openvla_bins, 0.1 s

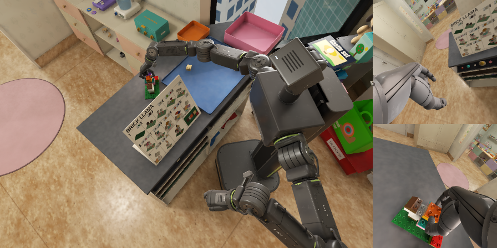R -235 -286 1328, 23 60 77, -97 17 16, 16, tips 14 19 91, 14 58 92, 6 37 53, -8 36 48, -18 35 44. L 103 265 753, 6 44 90, 99 7 -10, 30, tips 13 -10 104, 12 -69 105, 5 -37 63, -8 -34 55, -17 -32 50. Base. Camera 1157, -6 -45 -89

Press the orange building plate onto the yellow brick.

128 128 130 128 128 128 41 128 128 128 128 128 128 128 128 128 128 128 128 128 128 128 128 128 128 128 128 128 96 128 128 128 128 128 128 128 128 128 128 128 128 128 128 128 128 128 128
